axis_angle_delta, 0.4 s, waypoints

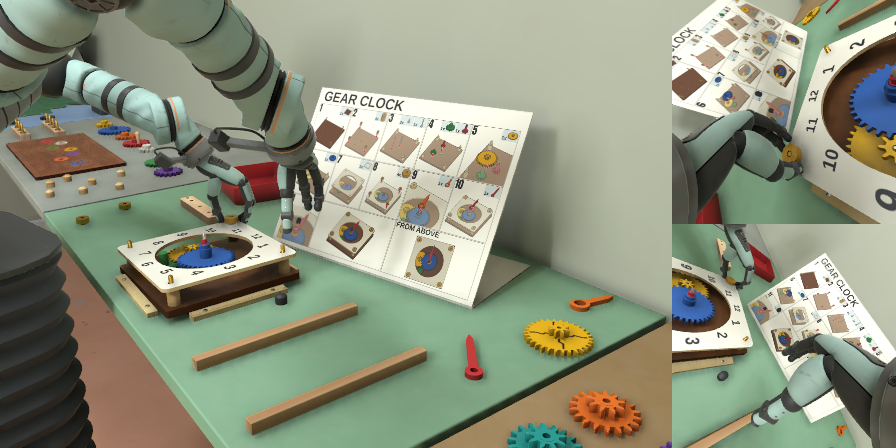R 379 -408 152, 0 0 -100, 93 37 0, 81, tips 13 -8 104, 20 86 105, 5 86 105. L 477 -132 58, 0 0 -100, -68 74 0, 26, tips 12 -20 105, 20 -63 105, 6 -55 106. Base. Camera -226 -1012 461, 70 62 -36, 66 -75 -2

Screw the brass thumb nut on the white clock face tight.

right position: 0.0 0.0 0.0; thumb: 0.0 0.0 0.0; index: 0.0 0.0 0.0; middle: 0.0 0.0 0.0
left position: 0.0 -0.1 0.0; rotation: 0.26 0.48 -0.84 0.1; gripper: 0.3; thumb: 0.2 -2.2 -0.7; index: -0.1 1.9 -0.3; middle: -0.1 1.2 -0.5
base: 0.0 0.0 0.0
